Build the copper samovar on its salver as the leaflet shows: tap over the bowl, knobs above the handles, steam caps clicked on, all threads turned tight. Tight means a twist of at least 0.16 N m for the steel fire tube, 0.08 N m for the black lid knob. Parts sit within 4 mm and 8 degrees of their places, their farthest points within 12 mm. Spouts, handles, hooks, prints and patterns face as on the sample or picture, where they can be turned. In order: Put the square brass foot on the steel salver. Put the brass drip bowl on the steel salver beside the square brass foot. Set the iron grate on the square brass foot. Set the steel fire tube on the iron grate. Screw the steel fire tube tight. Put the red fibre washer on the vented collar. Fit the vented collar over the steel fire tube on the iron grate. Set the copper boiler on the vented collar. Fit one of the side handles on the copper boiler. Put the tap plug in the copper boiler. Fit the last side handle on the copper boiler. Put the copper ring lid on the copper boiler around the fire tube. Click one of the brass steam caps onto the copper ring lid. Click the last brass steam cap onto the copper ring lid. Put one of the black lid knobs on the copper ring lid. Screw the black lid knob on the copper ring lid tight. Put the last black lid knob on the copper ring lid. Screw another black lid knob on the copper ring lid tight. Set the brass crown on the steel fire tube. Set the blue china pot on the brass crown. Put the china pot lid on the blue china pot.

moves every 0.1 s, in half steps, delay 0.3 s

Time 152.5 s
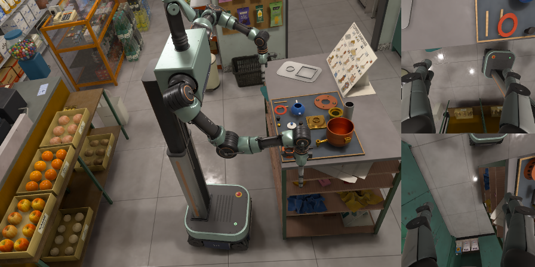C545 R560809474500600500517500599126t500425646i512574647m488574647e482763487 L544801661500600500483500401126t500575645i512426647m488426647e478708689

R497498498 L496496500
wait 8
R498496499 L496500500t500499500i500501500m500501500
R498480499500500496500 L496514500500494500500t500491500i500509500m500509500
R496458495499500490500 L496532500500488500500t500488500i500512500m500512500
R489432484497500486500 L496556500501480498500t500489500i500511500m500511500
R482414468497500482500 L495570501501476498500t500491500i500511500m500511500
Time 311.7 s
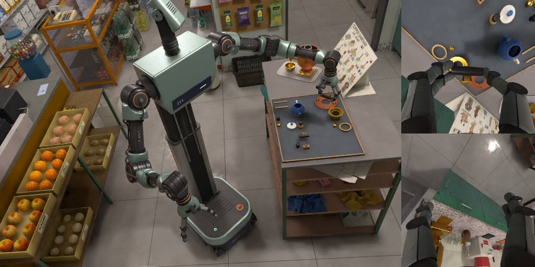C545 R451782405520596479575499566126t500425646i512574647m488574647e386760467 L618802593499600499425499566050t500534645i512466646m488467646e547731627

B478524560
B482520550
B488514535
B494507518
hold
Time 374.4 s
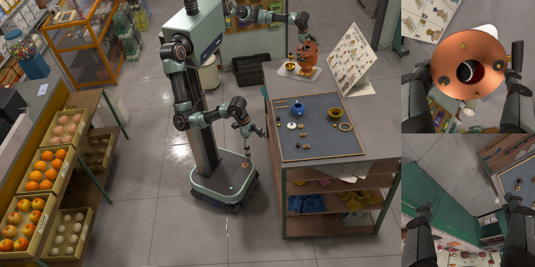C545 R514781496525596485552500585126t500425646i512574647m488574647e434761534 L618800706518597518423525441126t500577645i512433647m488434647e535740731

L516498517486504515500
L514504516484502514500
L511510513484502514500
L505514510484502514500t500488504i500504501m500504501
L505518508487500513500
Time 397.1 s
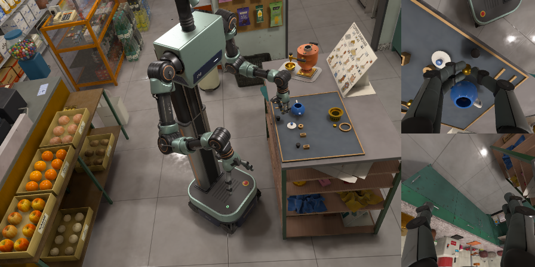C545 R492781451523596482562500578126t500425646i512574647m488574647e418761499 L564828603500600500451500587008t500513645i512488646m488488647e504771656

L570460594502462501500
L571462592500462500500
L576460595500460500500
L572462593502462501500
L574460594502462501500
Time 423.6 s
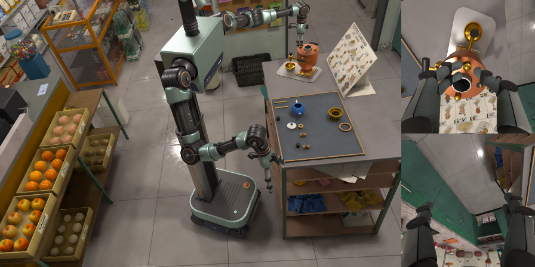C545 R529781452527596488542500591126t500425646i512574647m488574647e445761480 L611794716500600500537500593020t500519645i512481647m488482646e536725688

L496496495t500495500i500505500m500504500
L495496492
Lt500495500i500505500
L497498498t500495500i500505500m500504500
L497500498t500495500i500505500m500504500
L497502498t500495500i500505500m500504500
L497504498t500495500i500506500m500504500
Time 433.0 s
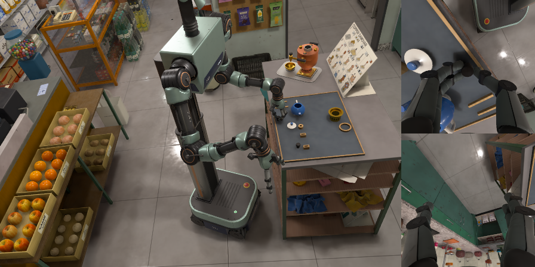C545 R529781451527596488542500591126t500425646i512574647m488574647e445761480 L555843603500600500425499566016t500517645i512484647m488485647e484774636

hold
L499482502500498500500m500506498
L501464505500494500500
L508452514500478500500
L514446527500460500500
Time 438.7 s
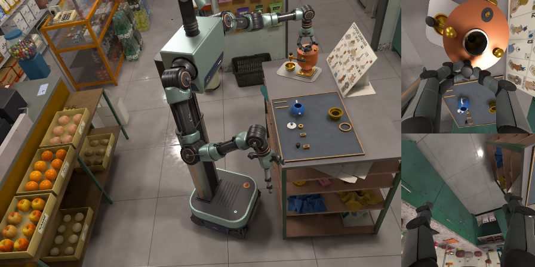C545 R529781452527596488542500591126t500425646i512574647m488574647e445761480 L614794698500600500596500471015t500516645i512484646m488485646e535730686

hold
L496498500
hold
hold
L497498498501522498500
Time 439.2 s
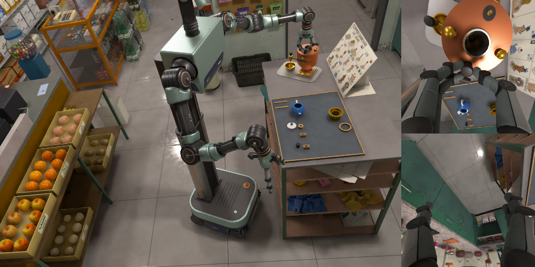C545 R529781452527596488542500591126t500425646i512574647m488574647e445761480 L614796698499600500596501471014t500516645i512484646m488485646e536731685

L497498498501548498500
L496498500500576500500
L496498500500596500500
L496498500500604500500
L496498500500608500500
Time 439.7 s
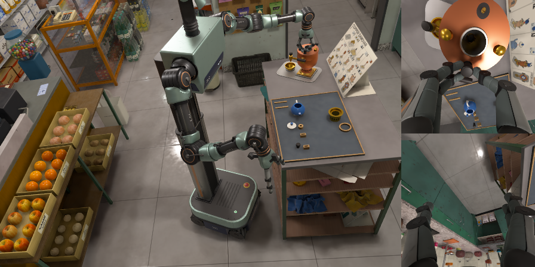C545 R529781452527596488542500591126t500425646i512574647m488574647e445761480 L614796698500600501590500456014t500516645i512484646m488485646e535731686

L496498500500608500500
L496498500500610500500
L496498500500610500500
L496498500500610500500
L497498501500608500500
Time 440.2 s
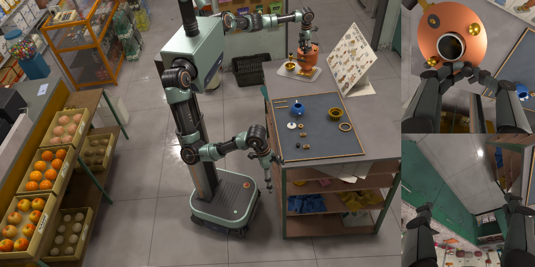C545 R529781452527596488542500591126t500425646i512574647m488574647e445761480 L613796698500600501520501402014t500516645i512484646m488485646e535730686

L496498502500608500500
L497498501500606500500
L497498501500610500500
L497498501499610502500
L497498501500610500500
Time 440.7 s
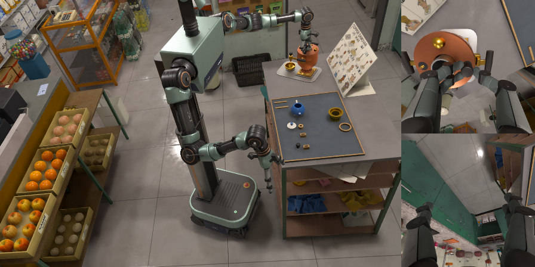C545 R529781452527596488542500591126t500425646i512574647m488574647e445761480 L613796698500600500430501429015t500516645i512484646m488485646e534730687

L497498501500608500500
L497498501500608500500
L500498500500608500500
L498498499500610500500
L498498499500608500500
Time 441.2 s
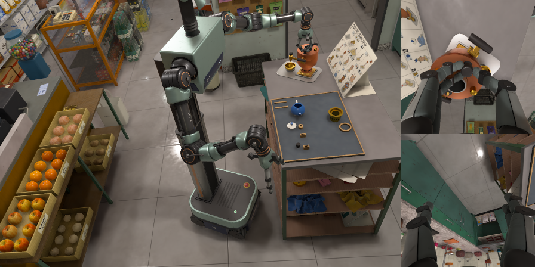C545 R529781452527596488542500591126t500425646i512574647m488574647e445761480 L613796699500600500402500519014t500516645i512484646m488485646e534730687

L498498499500608500500
L498498499500610500500
L499498497500606500500
L499498497500606500500
L499498497500610500500
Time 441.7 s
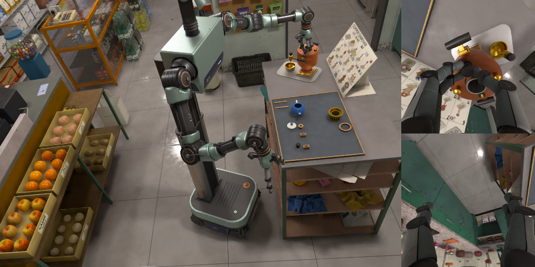C545 R529781452527596488542500591126t500425646i512574647m488574647e445761480 L614796699500600500462500592014t500516645i512484646m488485646e535730686

L499498497501610498500
L497498498501610498500
L497498498500606500500
L497498498500598500500
L497498498500566500500
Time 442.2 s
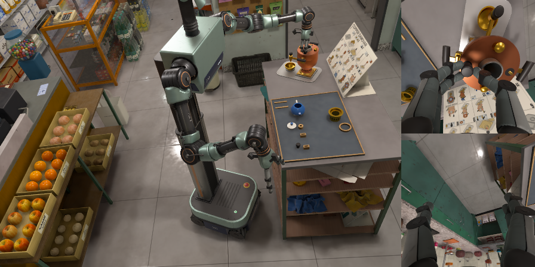C545 R529781452527596488542500591126t500425646i512574647m488574647e445761480 L614796698500600500556500583014t500516645i512484646m488485646e536731685

hold
hold
L497498498500500500500
hold
Lt500493497i500506498m500505498
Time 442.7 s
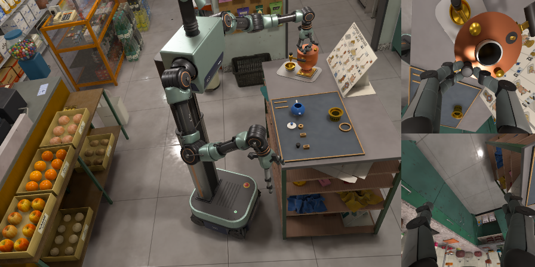C545 R529781452527596488542500591126t500425646i512574647m488574647e445761480 L614796698500600500595500530014t500516645i512484646m488485646e536731685

Lt500498499i500502499m500502499
L497498501500498500500t500501500i500499500m500499500
L497498501500494500500t500502500i500498500m500498500
L497498501500488500500t500503500i500497500m500496500
L496498500500476500500t500504500i500496500m500496500
L496496500501462498500i500496500m500496500
L497494501501434498500t500503500m500497500
L497492501500406500500
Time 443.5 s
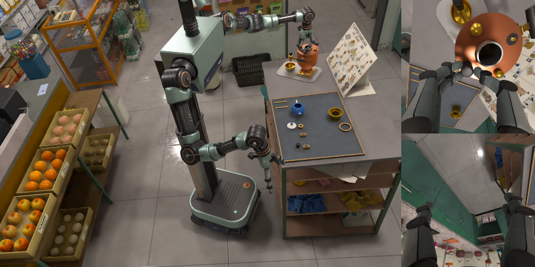C545 R529781452527596488542500591126t500425646i512574647m488574647e445761480 L614796698499600500594501533018t500518645i512482646m488484646e536731685

L496494500500394500500
L495496501500392500500m500499500
L496496502500392500500
L496496502500390500500
L496496500500390500500
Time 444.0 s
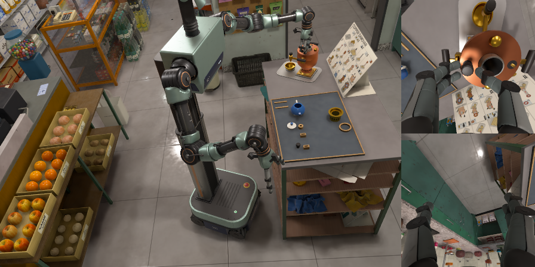C545 R529781452527596488542500591126t500425646i512574647m488574647e445761480 L614796698499600500553500585026t500522645i512478647m488479646e536730685

L494496499500390500500
L494496499501390498500
L494496499501392498500
L497496498500390500500
L497498498500392500500
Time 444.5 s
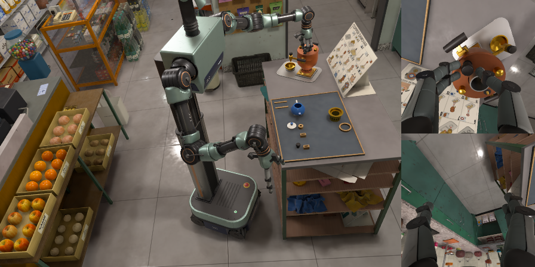C545 R529781452527596488542500591126t500425646i512574647m488574647e445761480 L614795699499600500468500595027t500522645i512478647m488478646e535730686

L497498498500390500500
L497498498500392500500
L497496498500392500500
L495496497500390500500
L497496498500392500500
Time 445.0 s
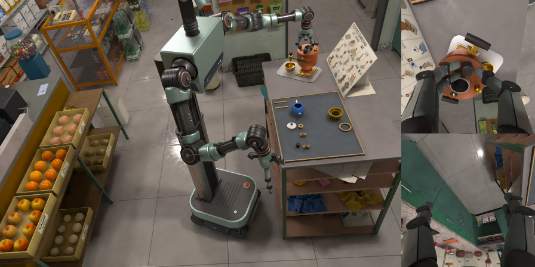C545 R529781452527596488542500591126t500425646i512574647m488574647e445761480 L613795698500600500403500525027t500522645i512478647m488478646e535730687

L497496498501392498500
L497498498501392498500
L498498499500390500500
L498498499498390499500
L499500497500390500500
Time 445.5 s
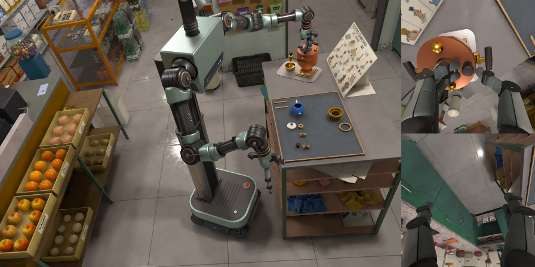C545 R529781452527596488542500591126t500425646i512574647m488574647e445761480 L613795698500600500432500427027t500522645i512478647m488478646e535730687

L498500499500390500500
L498500499500400500500
L496498502500434500500
L496498500
hold
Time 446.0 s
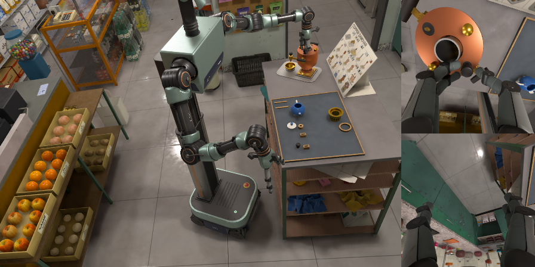C545 R529781452527596488542500591126t500425646i512574647m488574647e445761480 L614796698500600500524500403027t500522645i512479646m488478646e535730686

hold
Lt500497500i500504500m500503500
L498498499501502498500t500496500m500504500
L497498501500506500500i500504500m500504500
L496498500500512500500t500496500i500505500m500504500
L496498500500524500500t500496500m500504500
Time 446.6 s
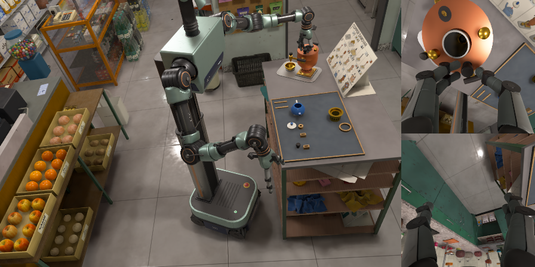C545 R529781452527596488542500591126t500425646i512574647m488574647e445761480 L614796698500600499551500414026t500522645i512479646m488479646e535730686

L496496500500540500500t500496500i500505500m500504500
L496496500500568500500t500499500i500501500m500499500
L496498500500592500500t500492497i500506498m500505498
L496498500501604498500t500484493i500511495m500512495
L496498500500608500500t500479490i500515493m500516493
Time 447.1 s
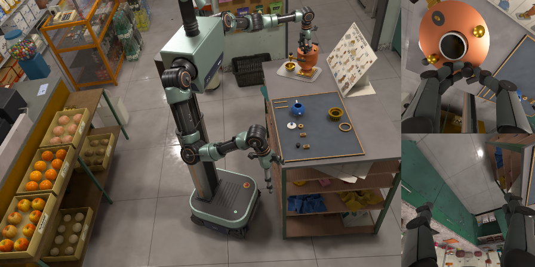C545 R529781452527596488542500591126t500425646i512574647m488574647e445761480 L614796698500600500535500406017t500518646i512484647m488483647e535730686

L496496500500608500500t500481491
L496496500500608500500t500481491i500515494m500516494
L496496500500610500500
L497496501500608500500
L497496501498610499500
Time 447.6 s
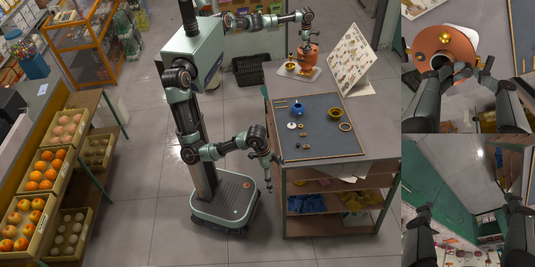C545 R529781452527596488542500591126t500425646i512574647m488574647e445761480 L613796698499600500447500415013t500515645i512486646m488484646e535731686

L497496501498610499500
L497496501500610500500
L500496500500608500500
L500498500500608500500
L498498499501608498500
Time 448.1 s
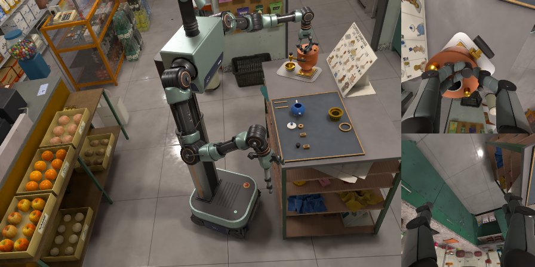C545 R529781452527596488542500591126t500425646i512574647m488574647e445761480 L613796698500600500400500498013t500516645i512487646m488485646e535730686

L498496499501610498500
L499496502500610500500
L497496501500608500500
L498498499500610500500
L498498499500610500500
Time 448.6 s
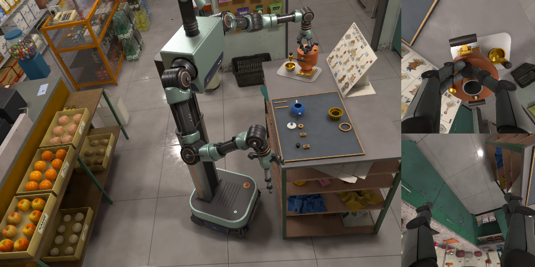C545 R529781452527596488542500591126t500425646i512574647m488574647e445761480 L613796698500600500444500583013t500516645i512487646m488485646e535730686

L498496499500612500500
L497496498500608500500
L497496498500608500500
L497496498500610500500
L497496498501602498500
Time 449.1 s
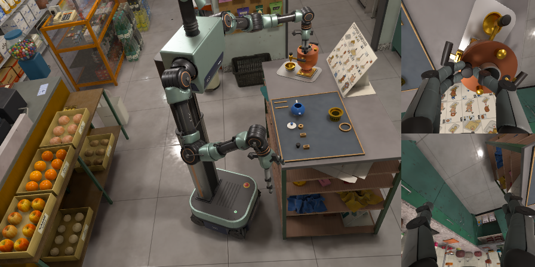C545 R529781452527596488542500591126t500425646i512574647m488574647e445761480 L614796699500600500538500593013t500516645i512487646m488484646e535730686

L497496498501566498500
L497496498500526500500
L497496498500504500500
hold
hold
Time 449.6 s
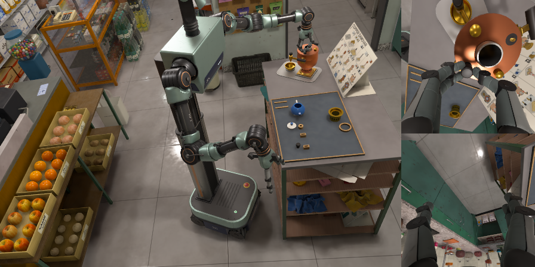C545 R529781452527596488542500591126t500425646i512574647m488574647e445761480 L614796698500600500595500531013t500516645i512487646m488484646e535730686

Lt500485493i500510496m500512495
L497498498500498500500t500495498i500504499m500504499
L497498498500494500500t500501500i500499500m500499500
L497498498500488500500t500502500i500498500m500498500
L496498500500476500500t500503500i500497500m500497500
L496496500500462500500t500504500i500496500m500496500
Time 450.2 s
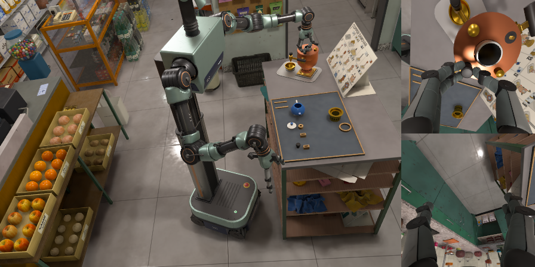C545 R529781452527596488542500591126t500425646i512574647m488574647e445761480 L614797698500600500595500530014t500516645i512486646m488484646e535731686

L496494500500434500500i500496500
L496494500500408500500i500496500m500498500
L496494500500392500500i500497500m500499500
L496494500500392500500t500502500
L496496500500390500500
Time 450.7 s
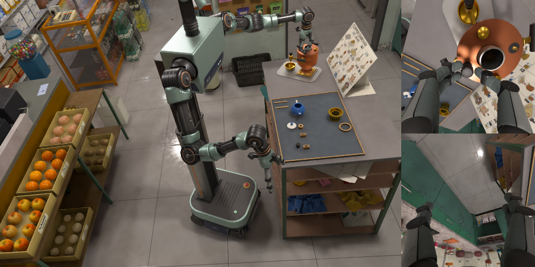C545 R529781452527596488542500591126t500425646i512574647m488574647e445761480 L614796698500600500582500557023t500521645i512482646m488480646e535730686

L495496497500390500500i500499500m500499500
L495496497500390500500
L497496498500392500500
L497498498500392500500
L497498498500390500500
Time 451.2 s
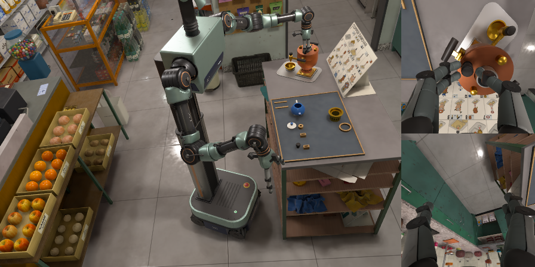C545 R529781452527596488542500591126t500425646i512574647m488574647e445761480 L614796698500600500498500600027t500523645i512479646m488479646e535730686

L497498498500390500500
L497496498500392500500
L497496498500392500500
L497496498500392500500
L497496498500392500500
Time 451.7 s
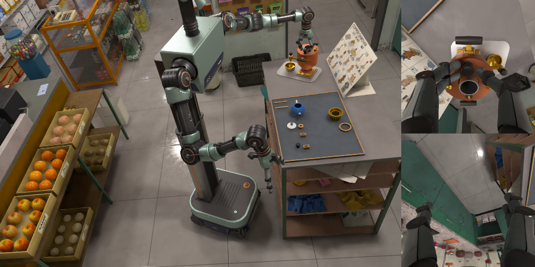C545 R529781452527596488542500591126t500425646i512574647m488574647e445761480 L614796698500600500415500553028t500523645i512478646m488478646e535730686

L497496498500392500500
L498496499500392500500
L498498499500392500500
L498498499501390498500
L497498501501392498500
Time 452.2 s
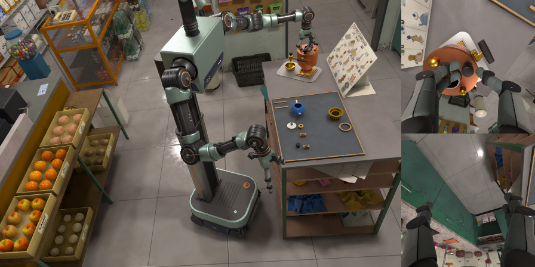C545 R529781452527596488542500591126t500425646i512574647m488574647e445761480 L613795698500600500409499459028t500523645i512478646m488478646e535730686

L497498501500390500500
L496498500500390500500
L497500498500392500500
L498500499500398500500
L498500499500436500500
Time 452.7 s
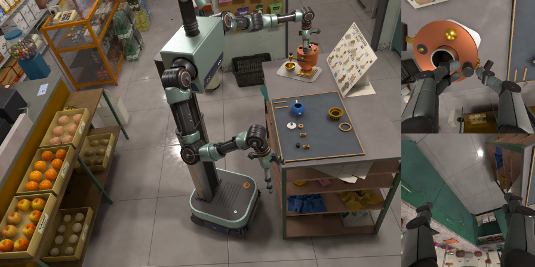C545 R529781452527596488542500591126t500425646i512574647m488574647e445761480 L614796698500600500484500401028t500523645i512478646m488478646e535730686

L497498501500474500500
L496496500
hold
hold
Lt500497500i500503500m500503500
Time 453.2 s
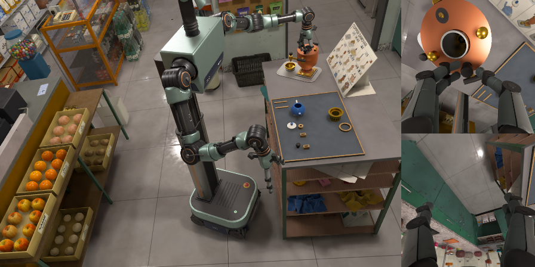C545 R529781452527596488542500591126t500425646i512574647m488574647e445761480 L614796698500600500550500413028t500523645i512479646m488478646e535731685

L496498500501502498500i500504500m500504500
L496498500501506498500t500496500m500504500
L498496499500512500500t500496500i500504500m500504500
L497496498500524500500i500504500m500504500
L497498498500540500500t500496500i500504500m500504500
L496498500500566500500t500501500i500501500m500499500
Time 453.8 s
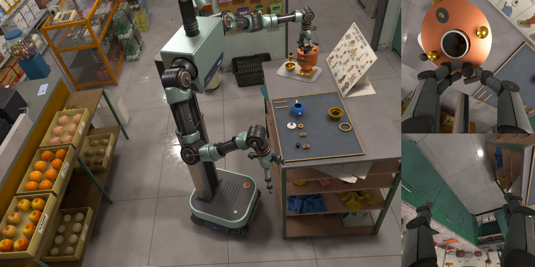C545 R529781452527596488542500591126t500425646i512574647m488574647e445761480 L614796698500600500548500412022t500520645i512482646m488481646e535730686

L496498500500592500500t500493497i500504498m500504498
L496498500500606500500t500486494i500510496m500511496
L496498500500610500500t500480491i500515494m500516494
L496496500500610500500
L495496501500608500500
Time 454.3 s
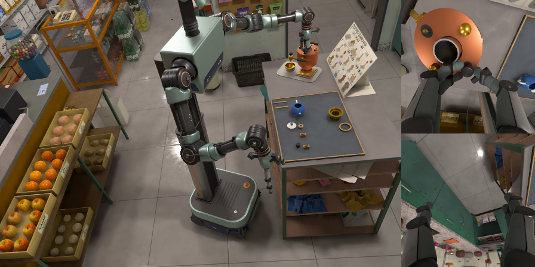C545 R529781452527596488542500591126t500425646i512574647m488574647e445761480 L614796698500600500502500400017t500518645i512484646m488483646e535731686

L495496501500608500500
L496496500500610500500
L497496501500608500500
L497496501500610500500
L497496501500608500500
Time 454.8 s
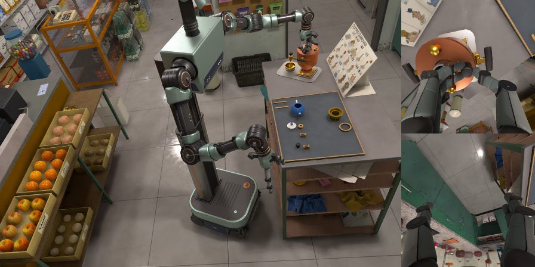C545 R529781452527596488542500591126t500425646i512574647m488574647e445761480 L613796698500600500418500443013t500516644i512486646m488485646e535730686

L497496501500610500500
L497496501500608500500
L498496499500608500500
L498496499500610500500
L498496499500608500500
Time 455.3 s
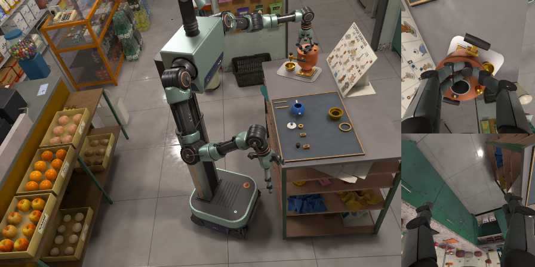C545 R529781452527596488542500591126t500425646i512574647m488574647e445761480 L613796698500600500407500537013t500516644i512486646m488485646e535730686

L498496499500610500500
L498496499500610500500
L498496499500610500500
L499496497500608500500
L499496497500608500500
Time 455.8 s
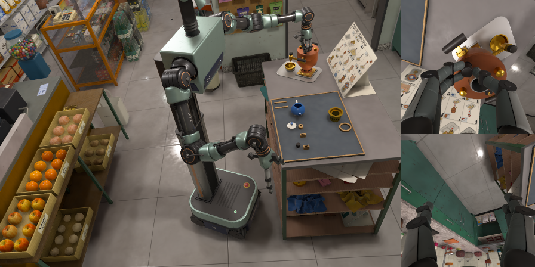C545 R529781452527596488542500591126t500425646i512574647m488574647e445761480 L614796699500600500470500595013t500516644i512486646m488485646e535730686

L498496496500610500500
L497496498500610500500
L497496498500602500500
L497496498500566500500
hold
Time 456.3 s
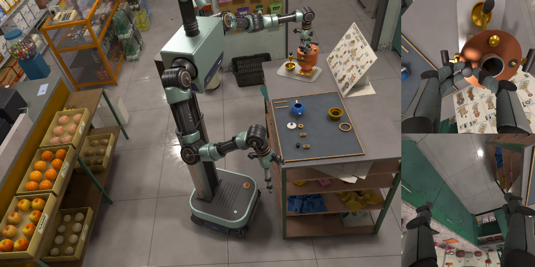C545 R529781452527596488542500591126t500425646i512574647m488574647e445761480 L614796698500600500571500571013t500516644i512486646m488485646e536731685

hold
hold
Lt500490497i500507498m500507498
L497498498501498498500t500500501i500501500m500501500
L497498498501494498500t500502500i500499500m500499500
L496498500500488500500t500503500i500497500m500497500
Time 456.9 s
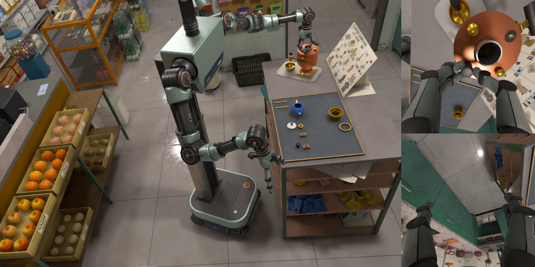C545 R529781452527596488542500591126t500425646i512574647m488574647e445761480 L614796698500600500595500530013t500516644i512486646m488485646e536731685

L496498500500476500500t500503499i500496499m500496499
L496496500500462500500m500497500
L496494500500434500500i500498500m500498500
L496494500500406500500t500502500i500497500m500498500
L496494500500394500500t500502501i500497501
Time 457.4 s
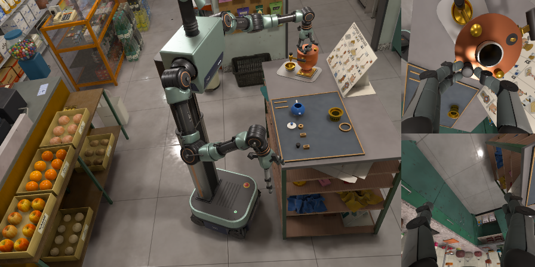C545 R529781452527596488542500591126t500425646i512574647m488574647e445761480 L614796698500600500592500539020t500519645i512483646m488482646e536731685

L496494500500392500500t500502501m500498501
L497496498500392500500
L497496498501390498500t500501500
L494498499501390498500t500501500
L496496500500392500500
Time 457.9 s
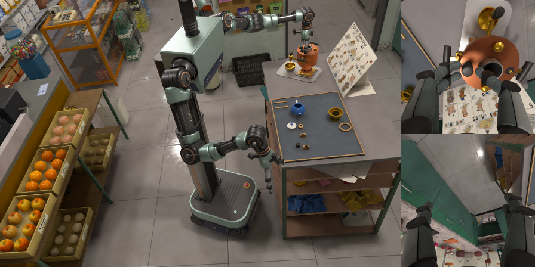C545 R529781452527596488542500591126t500425646i512574647m488574647e445761480 L614796698499600500537500593026t500522645i512479646m488479646e536730686

L497496498500392500500
L497496498500392500500
L497498498500392500500
L497498498500390500500
L497498498500392500500
